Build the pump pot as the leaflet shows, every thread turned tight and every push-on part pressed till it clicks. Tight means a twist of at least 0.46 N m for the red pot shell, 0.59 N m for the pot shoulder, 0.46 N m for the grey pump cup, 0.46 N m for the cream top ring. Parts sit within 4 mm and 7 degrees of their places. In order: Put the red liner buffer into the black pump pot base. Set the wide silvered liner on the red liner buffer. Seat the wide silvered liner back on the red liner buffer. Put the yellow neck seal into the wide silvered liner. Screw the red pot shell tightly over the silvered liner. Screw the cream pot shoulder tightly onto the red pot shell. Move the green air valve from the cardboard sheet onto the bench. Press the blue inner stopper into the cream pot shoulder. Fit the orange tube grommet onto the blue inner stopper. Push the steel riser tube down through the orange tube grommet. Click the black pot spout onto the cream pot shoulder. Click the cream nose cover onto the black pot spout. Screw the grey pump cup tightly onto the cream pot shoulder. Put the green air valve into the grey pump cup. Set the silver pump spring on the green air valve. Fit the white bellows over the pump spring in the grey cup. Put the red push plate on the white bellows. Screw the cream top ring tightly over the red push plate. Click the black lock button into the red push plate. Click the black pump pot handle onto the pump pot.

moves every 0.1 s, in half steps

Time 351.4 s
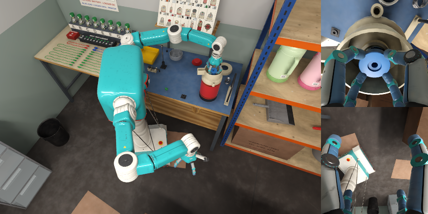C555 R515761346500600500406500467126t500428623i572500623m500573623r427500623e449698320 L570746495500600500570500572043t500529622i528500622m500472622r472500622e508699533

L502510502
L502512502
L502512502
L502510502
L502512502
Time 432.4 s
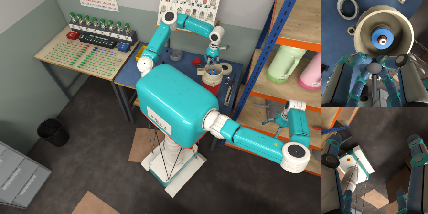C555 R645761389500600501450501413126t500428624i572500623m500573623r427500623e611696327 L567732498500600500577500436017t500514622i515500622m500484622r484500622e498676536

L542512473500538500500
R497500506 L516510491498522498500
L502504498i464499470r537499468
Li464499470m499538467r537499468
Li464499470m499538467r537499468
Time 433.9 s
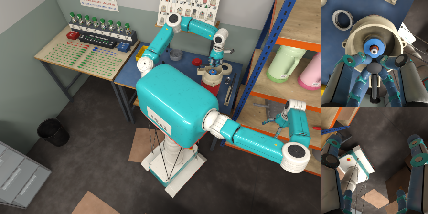C555 R645761390500600501450501413126t500428624i572500623m500573623r427500623e611696327 L571734495500600500568500427017t500514622i515500622m500484622r484500622e503679533

L496510501i464498470r537498468
L496512501i464498470r537498468
L496512499i464498470m499538467r537498468
L498512500i464498470m499538467r537498468
L498512502i464498471m499538468r537498469
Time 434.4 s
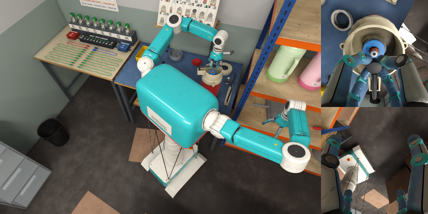C555 R645761389500600501450501413126t500428624i572500623m500573623r427500623e611696327 L571736495500600500568500427017t500514622i515500622m500484622r484500622e504680533

L498512502i464498471m499538468r537498469
L496510501i464498470m499538467r537498468
L496510501i464498470m499538467r537498468
L498512502i464498470m499538467r537498468
L498512502i464498470m499538467r537498468
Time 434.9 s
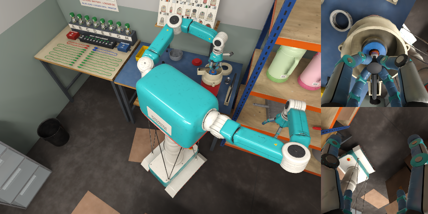C555 R645761390500600501450501413126t500428624i572500623m500573623r427500623e611696327 L571739495500600500568500427017t500514622i515500622m500484622r484500622e504681534

L496512501i464498471m499538468r537498469
L496512501i464498471m499538468r537498469
L496510501i464498470m499538467r537498468
L496510501i464498470m499538467r537498468
L498512502i464498470m499538467r537498468
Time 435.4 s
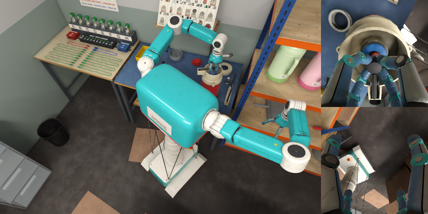C555 R645761390500600501450501413126t500428624i572500623m500573623r427500623e611696327 L571742496500600500568500427017t500514622i515500622m500484622r484500622e504683534

L498512502i464498470m499538467r537498468
L496510499i464498470m499538467r537498468
L496508499i464498470m499538467r537498468
L496508501i464498470m499538467r537498468
L496508501i464498470m499538467r537498468
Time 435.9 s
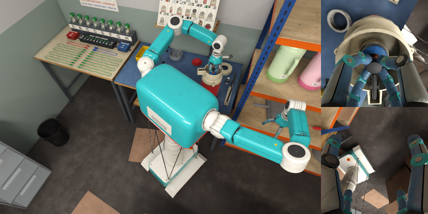C555 R645761390500600501450501413126t500428624i572500623m500573623r427500623e611696327 L571744495500600500568500427017t500514622i515500622m500484622r484500622e505684535

L496508501t500475482i464498471m499538468r537498468
L498508502i464498471m499538468r537498468
L498510502i464498470m499538467r537498468
L498510502i464498470m499538467r537498468
L496508501i464498471m499538468r537498468
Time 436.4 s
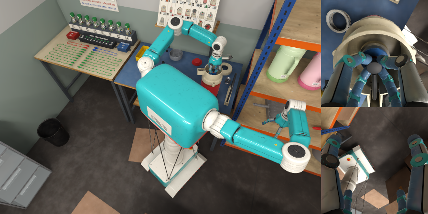C555 R645761390500600501450501413126t500428624i572500623m500573623r427500623e611696327 L571746496500600500568500427017t500514622i515500622m500484622r484500622e505685535

L496508501i464498471m499538468r537498469
L496512501i464498471m499538468r537498469
L496514501i464498471m499538468r537498469
L496518501i464498470m499538468r537498468
L496520501500500502500i464498470m499538468r537498468
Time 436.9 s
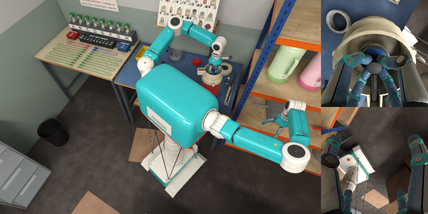C555 R644761389500600501450501413126t500428624i572500623m500573623r427500623e611696327 L571747495501600500568499427017t500514622i515500622m500484622r484500622e505685535

L496522501i464498470m499538468r537498468
L496524501i464498471m499537469r536498469
L498502502500500500500t500474480i464500469r536500470
hold
R499500504
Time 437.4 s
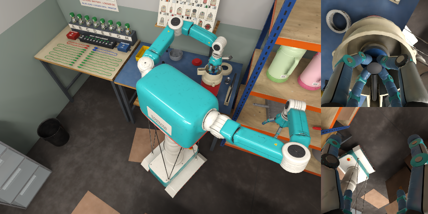C555 R645761390500600501450500413126t500428624i572500623m500573623r427500623e611696327 L571747495500600500568500427017t500514622i515500622m500484622r484500622e505685535

L496502501
hold
hold
Lt500479487i471500479m500530479r530500479
L496504501500500502500t500492497i489500495m500512495r511500495
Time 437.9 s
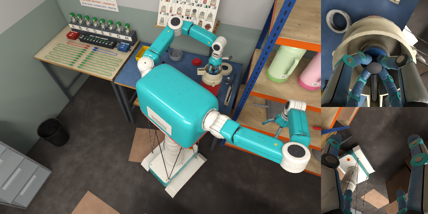C555 R645761389500600501450501413126t500428624i572500623m500573623r427500623e611696327 L571747495500600500568500427017t500515622i515500622m500484622r484500622e505685535

Lt500501500i501500500m500499500r499500500
L496504501t500502500i502500500m500498500r498500500
Lt500503500i502500500m500498500r498500500
Lt500503500i503500500m500497500r497500500
Lt500505500i506500500m500496500r495500500
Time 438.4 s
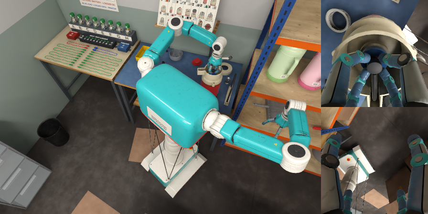C555 R645761389500600501450500413126t500428624i572500623m500573623r427500623e611696327 L571747496499600500568500427025t500519622i519500622m500480623r480500622e506685535

Lm500496500
Lr497500501
Lt500502501i502500501
hold
hold
L498474502
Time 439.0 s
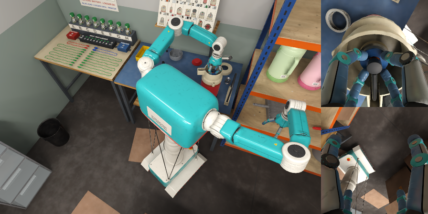C555 R645761389500600501450500413126t500428624i572500623m500573623r427500623e611696327 L571746496499600500568500427033t500524623i524500623m500477623r476500623e506685535

L495450503t500504500i504500500m500495501r496500500
L479448514500496498500t500512500i511500500m500488501r488500500
L459462533500488500500t500511500
L435474555500484500500m500492500
L416482572500484500500
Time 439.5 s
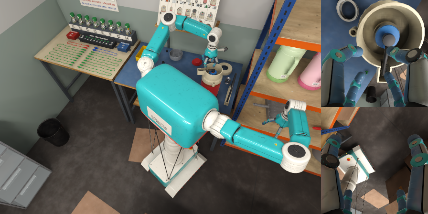C555 R645761389500600501450500413126t500428624i572500623m500573623r427500623e611696327 L561735504500600500574500433056t500535623i534500623m500466623r465500623e496680539

L404490582500482500500
L401494584500480500500e411490531
L401496586500478502500e411492522
L401500586500474502500e412498516
L401510584500462502500
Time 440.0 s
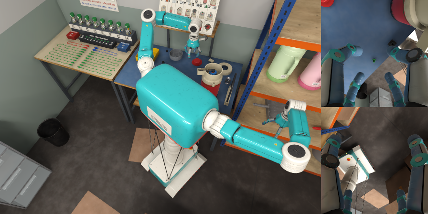C555 R645761389500600501450500413126t500428624i572500623m500573623r427500623e611696327 L535734527500600500587500451057t500535623i535500623m500465623r465500623e465679549

L402520580500448500500
L402530570500438500500
L406536556500436502500
L425532541500452502500
L448524529500472500500
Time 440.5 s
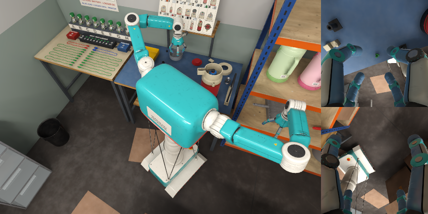C555 R644760389500600501450500413126t500428624i572500623m500573623r427500623e611696327 L512741543500600500600500499057t500535623i535500623m500465623r465500623e438684548

L473514515500488500500
hold
L498502502
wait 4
L500502502
hold
hold
hold
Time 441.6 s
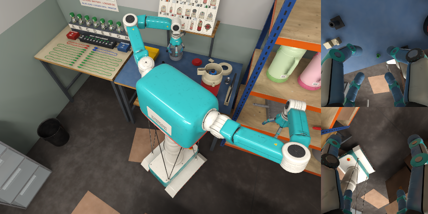C555 R645761389500600501450501413126t500428624i572500623m500573623r427500623e611696327 L510742544500600500600500502057t500535623i535500623m500465623r465500623e435685548

B500500496
B499500485
B499500467
R496500501 L498500498 B498499453
R498502502 B498498442
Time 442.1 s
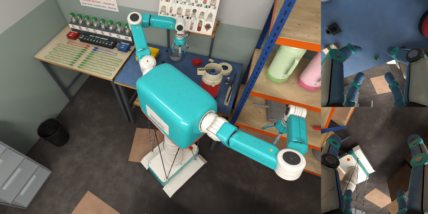C555 R640760377500600501443501418126t500428624i572500623m500573623r427500623e601696318 L519742543500600500600500494057t500535623i535500623m500465623r465500623e444685553

B498497435
B498495432
R497500504 L500502502 B498493434
R499500504 B499491441
B499490453
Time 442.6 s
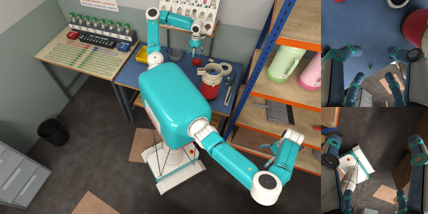C555 R625760347500600501426501433126t500428624i572500623m500573623r427500623e573695298 L545742536500600500596500471057t500535623i535500623m500465623r465500623e474685562

L499504504 B499488470
B500487485
R499500508 L493502503
hold
hold
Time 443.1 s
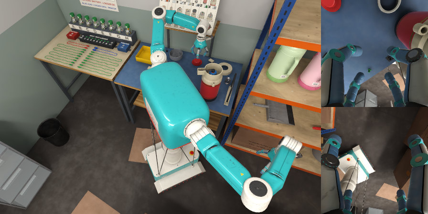C555 R620761341500600501422500437126t500428624i572500623m500573623r427500623e566696295 L551742533500600500594500466057t500535623i535500623m500465623r465500623e482685564

hold
hold
B500500500
R499506504e496498501 L498508502e522510500
R499518504e496508501 L498520502e524530504
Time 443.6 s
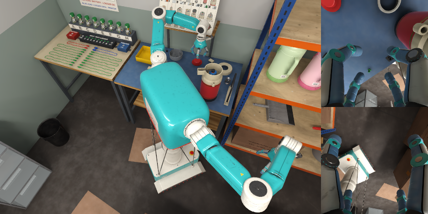C555 R620761340500600501422500437126t500428624i572500623m500573623r427500623e566696295 L551742533500600500594500466057t500535623i535500623m500465623r465500623e482686564

R499532506e496520501 L497534504e526548505
R499542506e498528502 L499544504e526556505
R499552504e500532502 L500554502e528562505
R499550504e499530504 L498552502e528558505
R499544504e499526504 L498546502e526552503
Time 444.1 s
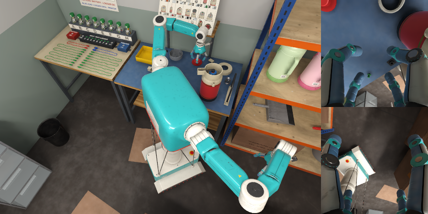C555 R620773341500600501422500437126t500428624i572500623m500573623r427500623e566705295 L551754533500600500594500466057t500535623i535500623m500465623r465500623e483702566

R499538504e499522506 L499538504500500500500e526546503
R501536506e499520506 L500536502e526544501
R501538506e499520508 L498540502e526548503
R499538504e499520506 L497540504e526548503
R499536506e499520506 L497538504e526542503
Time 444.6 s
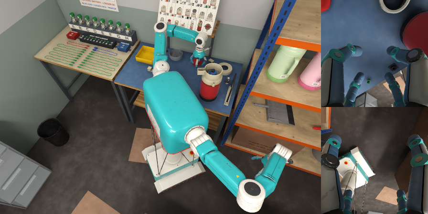C555 R620783340500600500422500437126t500428624i572500623m500573623r427500623e566711296 L551765534500600500594500466057t500535623i535500623m500465623r465500623e483715568

R499536506500500500500e499520508 L498540502e526544501
R499542504e498520510 L498542502e528552503
R499542504e500518510 L498544502e528554503
R499536504e500514512 L500540502e528550503
R499538504e500516512 L498540502e528552503
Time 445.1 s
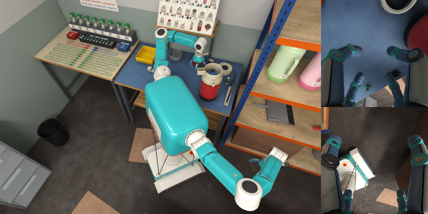C555 R620794341500600500422500437126t500428624i572500623m500573623r427500623e566716299 L551775534500600500594500466057t500535623i535500623m500465623r465500623e484729569

R499538504e500516512 L498538502e528554505
R497532504e497514514 L498532502e528552503
R499518504e494508513 L498520502e530544503
R499506504 Le526528503
hold
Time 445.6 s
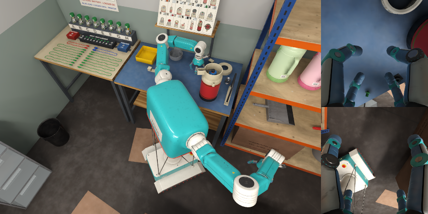C555 R621800341500600500422500437126t500428624i572500623m500573623r427500623e565718302 L551782533500600500594500466057t500535623i535500623m500465623r465500623e485740570

hold
hold
hold
L501508529500502500500
L506514554500506500500
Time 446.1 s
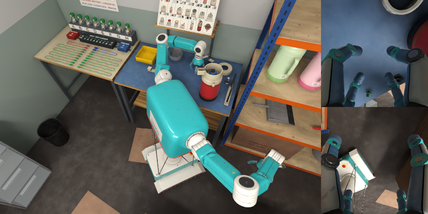C555 R620800340500600501422500437126t500428624i572500623m500573623r427500623e565718302 L551782536500600500594500465057t500535623i535500623m500465623r465500623e485740570

L521524563500512500500
L537532555500518500500
L543536520500526500500
L544534482500536498500
L542528451500546498500
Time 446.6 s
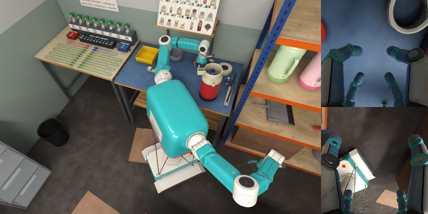C555 R620800341500600500422500437126t500428624i572500623m500573623r427500623e565718302 L561789543500600500585500447057t500535623i535500623m500465623r465500623e491746570

L538526438500550498500
L530522459500544500500
L525516494500532500500
L525514531498518500500
L524514555
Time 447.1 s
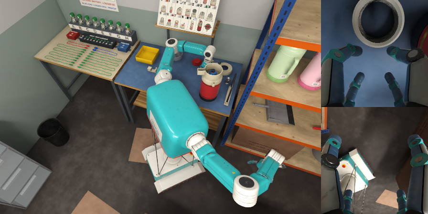C555 R620800340500600500422500437126t500428624i572500623m500573623r427500623e565718302 L570794537499600500562500421057t500535623i535500623m500465623r465500623e502751569

L525514564
L527514566
L527516566500500498500
L527516564
L527514566
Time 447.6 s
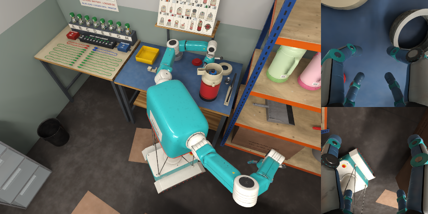C555 R620800341500600500422500437126t500428624i572500623m500573623r427500623e565718302 L578798555500600499561500421057t500535623i535500623m500465623r465500623e504753568

L527512566
L527512564
L527514564
L527514564
L527514564502500498500
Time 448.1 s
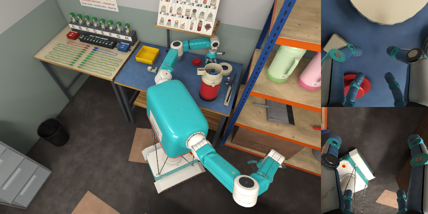C555 R620800341500600500422500437126t500428624i572500623m500573623r427500623e565718302 L585801572499600499561500421057t500535623i535500623m500465623r465500623e512755566

L527512566
L527512564
L524512559
L520510548
L511506530
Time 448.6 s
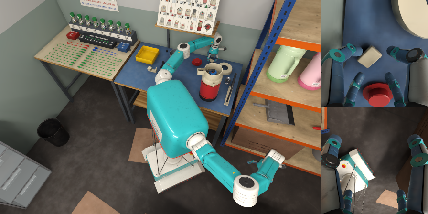C555 R620800341500600500422500437126t500428624i572500623m500573623r427500623e565718302 L592804587500600500561500421057t500535623i535500623m500465623r465500623e525756559

hold
hold
hold
L495516505500498500500
L491528506500496500500t500497500i497500500m500503500r503500500
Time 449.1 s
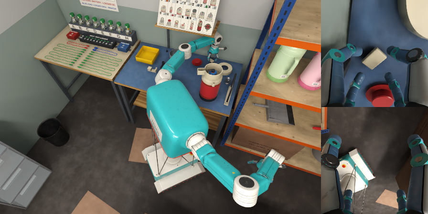C555 R620800340500600500422500437126t500428624i572500623m500573623r427500623e565718302 L592805588500600500562500421057t500535623i535500623m500465623r465500623e526757559

L493532505t500494498i492500498m500508498r508500498
L497528504t500497500i498500500m500503500r503500500
L500518502
hold
L500504502i501500500m500499500
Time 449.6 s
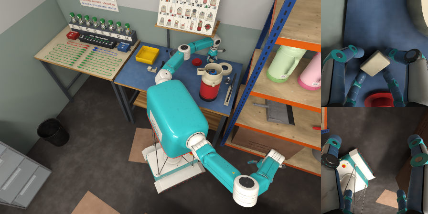C555 R620800341500600500422500437126t500428624i572500623m500573623r427500623e565718302 L591810589500600500563500422050t500532623i532500623m500469623r468500623e525759559

Lt500495500i496500500m500504500r504500500
Li495500500m500505500r505500500
Lt500494500i495500500m500505500r505500500
Lt500494500i495500500m500505500r505500500
Lt500499500i495500500m500501500r505500500
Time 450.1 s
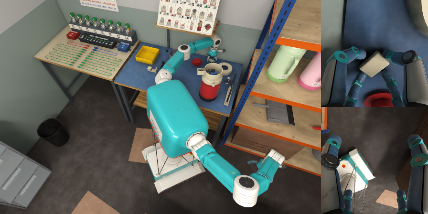C555 R620800341500600500422500437126t500428624i572500623m500573623r427500623e565718302 L591811589500600500563500422041t500527624i527500623m500472624r473500623e524759559

Li495500500r505500500
Li495500500r505500500
Li495500500m500501499r505500500
Li495500500r505500500
Li494500500r506500500
